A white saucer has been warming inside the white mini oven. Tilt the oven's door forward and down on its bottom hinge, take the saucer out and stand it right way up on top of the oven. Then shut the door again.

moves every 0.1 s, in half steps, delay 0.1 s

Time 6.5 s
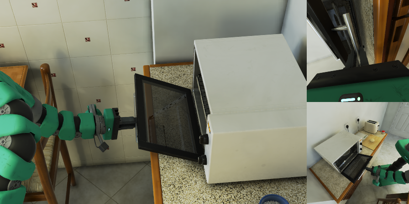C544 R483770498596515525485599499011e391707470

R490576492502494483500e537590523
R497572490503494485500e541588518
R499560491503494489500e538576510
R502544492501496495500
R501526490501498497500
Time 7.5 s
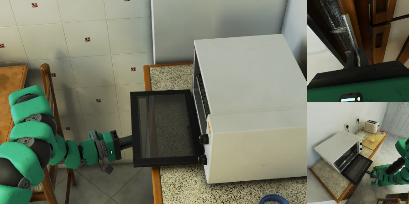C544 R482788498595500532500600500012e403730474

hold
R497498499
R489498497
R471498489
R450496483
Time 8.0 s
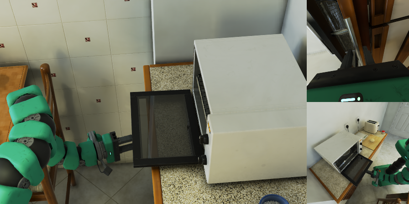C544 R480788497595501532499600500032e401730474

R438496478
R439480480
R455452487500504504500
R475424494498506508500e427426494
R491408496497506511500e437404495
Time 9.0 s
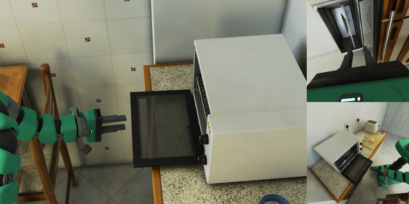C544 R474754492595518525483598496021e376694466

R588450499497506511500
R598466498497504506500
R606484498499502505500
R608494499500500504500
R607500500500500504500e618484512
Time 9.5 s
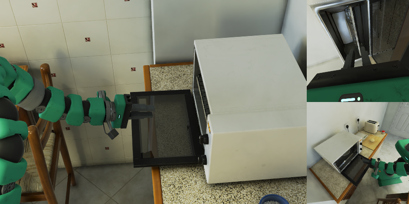C544 R500747492595525521476597495020e399685467

R607500500500500504500e626482509
R607502500500500504500
R602500500500498504500
R599500499499498505500
R582500498
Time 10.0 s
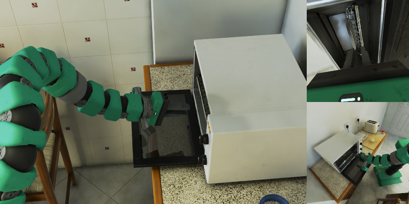C544 R525747492594529519472596494020e425681468

R558500501501498502500
R534498499501498502500
R513496502
hold
R498498501
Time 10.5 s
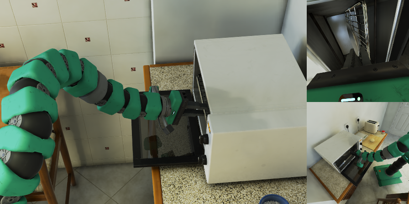C544 R537748492593531519470595494020e440680466

hold
R508500502
R523502507500498500500
R534504510
R536504509
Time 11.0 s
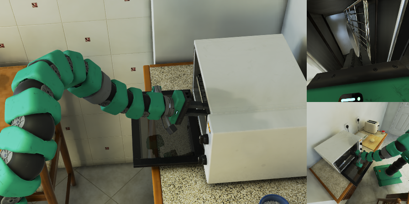C544 R541748494593531519470595494020e446681465

R534504506
R529502506
R525500506
R523498503500498500500
R519498501
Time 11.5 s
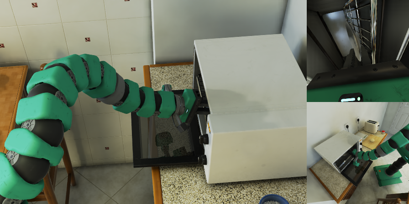C544 R549750496593531519470595493020e455682464

hold
hold
hold
R501496497500500500480
hold
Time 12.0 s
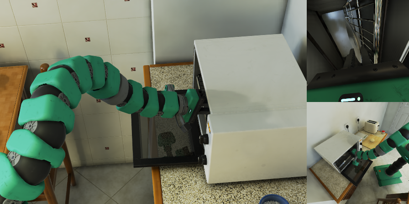C544 R550750496593531520470595493020e456682464

hold
hold
R495492499
R489488497
R486484496
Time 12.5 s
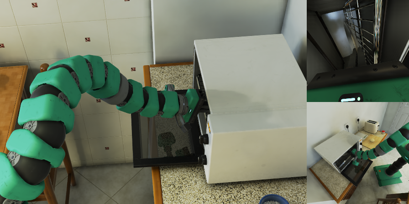C544 R550749496593532520469595493002e456682464

R486484496
R487488498
hold
hold
hold
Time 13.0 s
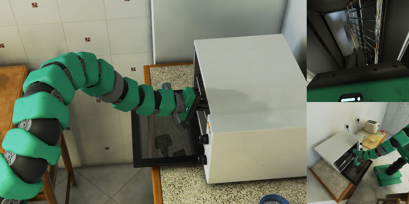C544 R547747495593532520469595493002e452680464

R480492498
R459488497501500497500
R433482497
R419480497
R402478495
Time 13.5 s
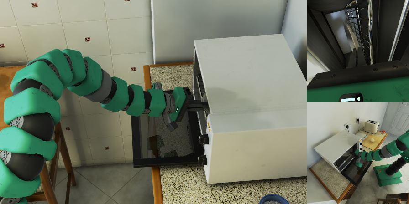C544 R535745494593531520469595493002e438679466

R395476495
R393476496
R393474496
R393478496
R393474496
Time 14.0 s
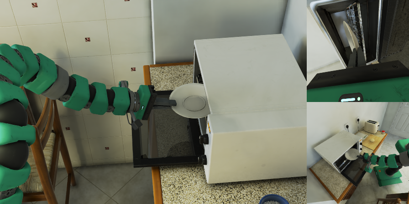C544 R510741493593531521470595493002e412676466

R403460497
R417438500
R445414505501500502500e476402475
R475400505499500503500
R506390506501502502500
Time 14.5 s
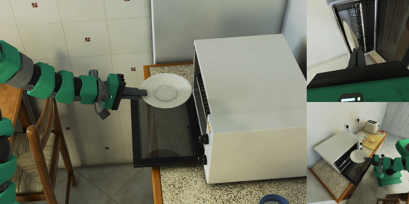C544 R489726493592533521468594493002e392662462

R525396511500502500500
R559428509
R588462511
R602488512
R607500509e590516512
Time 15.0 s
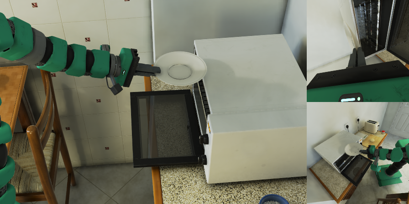C544 R503708496592535519466594493002e407642457

R605502508e592520511
R607502509502498499500e592520506
R604502506
R602502507
R589504506
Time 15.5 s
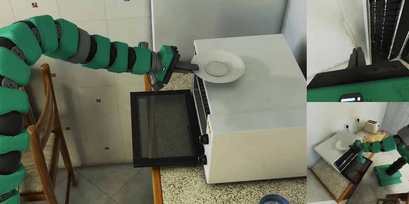C544 R535710498592535519465594493002e438647459

R572500509
R550500506
R534504503501498497500
R518508503
R508514502
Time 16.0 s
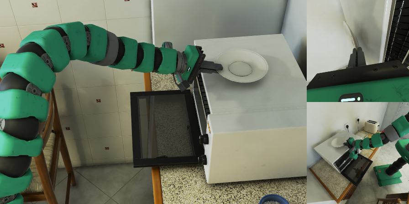C544 R548711500592535519466594493002e450650459

R503516501
R500514500
R497508499
hold
hold
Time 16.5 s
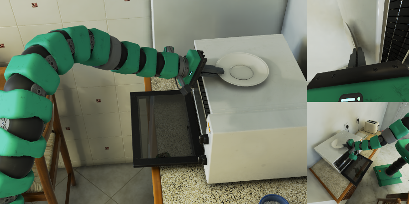C544 R549715500592535520466594493002e452654460

hold
R500496500500500500513
hold
hold
hold
R496498498
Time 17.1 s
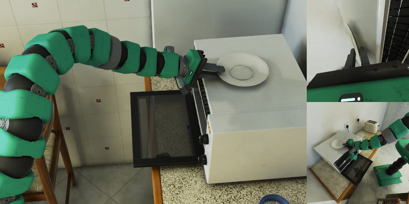C544 R549715500592535520466594493015e452654460

R484494496
R468488493
R455484491
R446484490
R429490486
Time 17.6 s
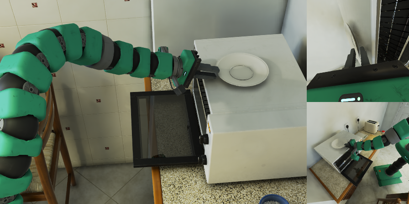C544 R543714499592535520466594493015e445652460

R411500483500502500517e414494504
R401516489501500495500
R402538491502500492500
R406556495502500492500e402560518
R410562493502500492500
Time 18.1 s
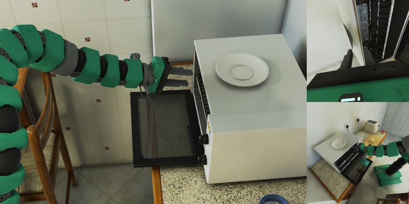C544 R518718495593530523471595494032e414660462

R409564495501498490500
R409562495501498490500
R408562494501498490500
R409564495502500492500
R409562495501500490500
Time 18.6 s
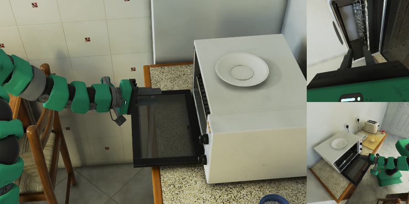C544 R495735494594521526480598496032e390681464

R410564493501498490500
R413566493503498489500e438572513
R419576492503498489500e450576518
R434584495503498489500
R450592494503498489500
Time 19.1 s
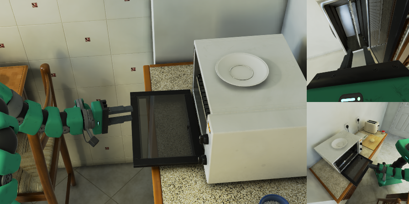C544 R473753492595511530490599498032e374700466

R467602496501498490500
R481606499502496492500
R494604497502496492500
R499594498502496492500e549594516
R501572497501496495500e540574513
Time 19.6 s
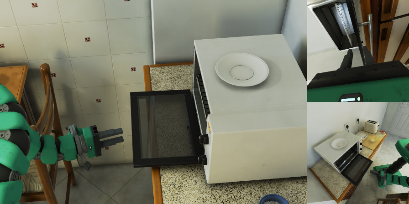C544 R467777492595502531498600499032e379721470

R499546498
R499520498
R500508500500498500500
hold
hold
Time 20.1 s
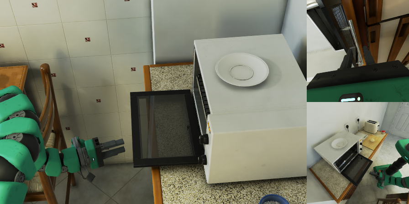C544 R467789492594499533501600500032e385732472

hold
hold
R518496508
R537494515
R554494521
R557494522500500500500
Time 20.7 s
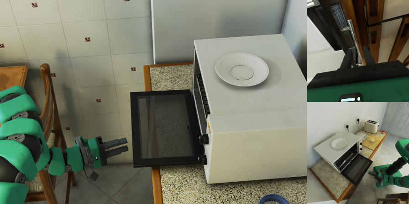C544 R471789494594499533501600500032e390732473

R551496519
R536496514
R517496506
R505496501
hold
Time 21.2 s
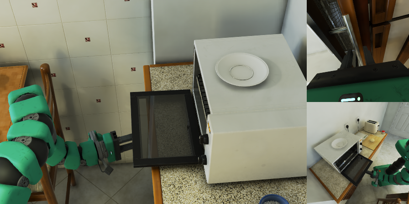C544 R482788498595499533501600500032e402731476

R499498498500500500468
hold
hold
hold
hold
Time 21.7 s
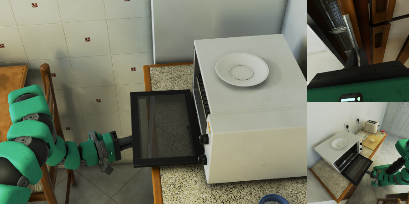C544 R482788498595499533501600500012e402731476

hold
R497480499499502505500
R496460498499504510500
R496434498499508514500
R501420497500510516500
R508408498498510517500e476386507
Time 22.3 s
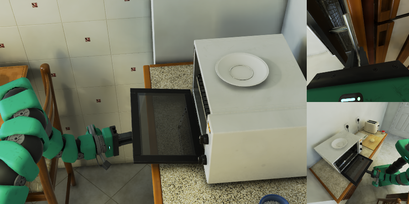C544 R481781498595507530493600499012e397720475

R517406497497510518500e496380505
R527406498498512520500e516372500
R534408499498512520500
R546408499497510518500
R553412499497508518500
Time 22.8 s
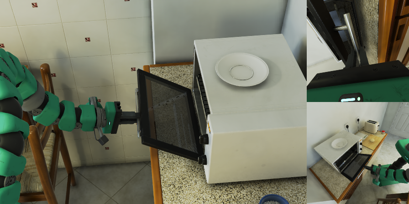C544 R486756498594530520470595498012e399681474

R563418500496510521500
R572422500495510519500
R579432500495508519500
R582440501495508519500
R583450500495506519500
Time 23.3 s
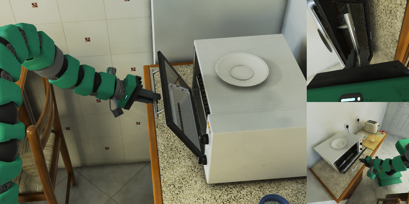C544 R501739498587547512453588497012e419657469

R581460499497506515500
R566472498497506511500
R550482498497504506500
R542488496498502504500
R536490495499502503500
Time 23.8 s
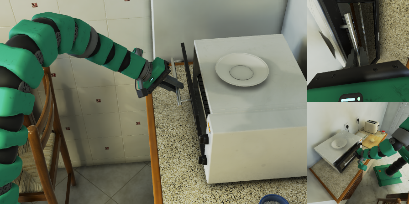C544 R518730499579561507439579496012e443645461

R532492495498502504500
R530494496498502504500
R520496495
hold
hold
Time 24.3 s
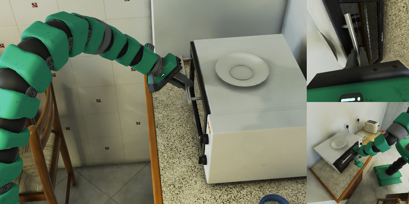C544 R524728499576565505435576495012e450644459

R509498495499500498520
hold
hold
hold
R507498496
hold
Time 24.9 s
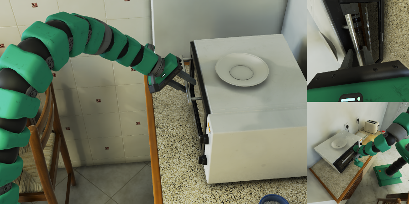C544 R525728499576565505435576495032e451645459

R492492498
R480482498
R466468497
R453458495
R442452497500502500540e461464481
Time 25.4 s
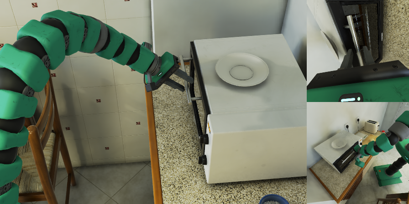C544 R521725498576564505436577495032e447642458

R433444497500502500540
R434442495500502500540
R439446494498502501540
R450456497498502501515
R463466496
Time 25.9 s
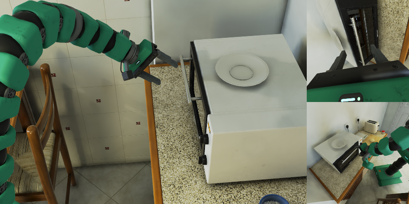C544 R504711497576564506436577495080e434629451

R476480498
hold
hold
hold
hold
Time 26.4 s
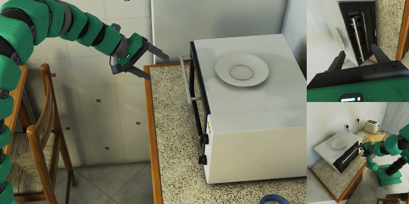C544 R500707497576564505436577496080e431627450

hold
hold
hold
hold
hold
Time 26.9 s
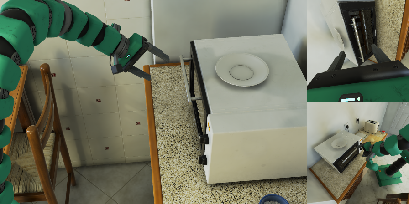C544 R500707497576564505436577496080e431627450

hold
hold
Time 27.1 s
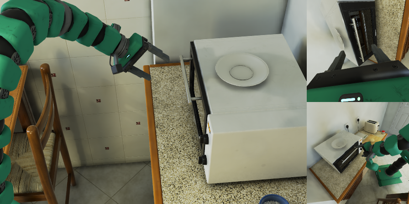C544 R500707497576564505436577496080e431627450

R499496498
done
